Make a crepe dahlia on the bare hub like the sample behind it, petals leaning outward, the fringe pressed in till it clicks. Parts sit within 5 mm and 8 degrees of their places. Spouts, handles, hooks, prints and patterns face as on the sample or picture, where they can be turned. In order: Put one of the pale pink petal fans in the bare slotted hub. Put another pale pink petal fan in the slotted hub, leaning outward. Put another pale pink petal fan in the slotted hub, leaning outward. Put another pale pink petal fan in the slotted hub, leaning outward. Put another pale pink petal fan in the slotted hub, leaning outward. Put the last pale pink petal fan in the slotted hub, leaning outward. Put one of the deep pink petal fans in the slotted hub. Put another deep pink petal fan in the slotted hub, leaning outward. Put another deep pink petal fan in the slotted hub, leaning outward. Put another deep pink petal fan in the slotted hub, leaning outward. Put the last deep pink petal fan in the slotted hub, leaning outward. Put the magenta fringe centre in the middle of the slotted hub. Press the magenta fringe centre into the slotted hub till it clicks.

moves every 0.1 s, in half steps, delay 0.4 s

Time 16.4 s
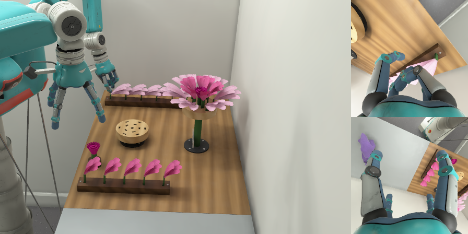C532 R446632461499600500543500590126t500427623i572500623m500572623r428500623e381592434 L439713650528596497404528503000t500477581i522500623m500505597r478500623e412595677

hold
hold
hold
hold
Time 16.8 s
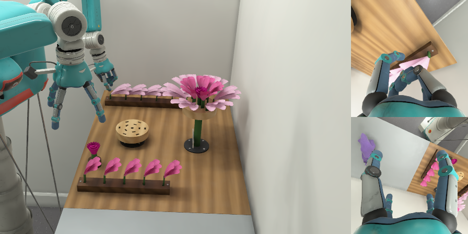C532 R446632461499600500543500590126t500427623i572500623m500572623r428500623e381592434 L438713651528596500404528501000t500477580i522500623m500505596r478500623e412595677

L502498499
hold
hold
hold
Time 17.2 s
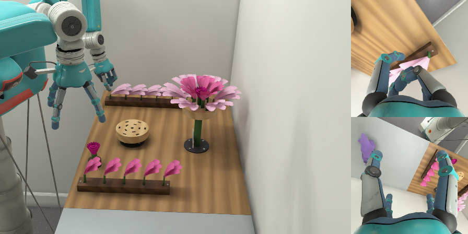C532 R446632461499600500543500590126t500427623i572500623m500572623r428500623e381592434 L438713651528596500404528501000t500477581i522500623m500505597r478500623e412595677

L491504514
L482510527
L476520544
L471530558m500508488
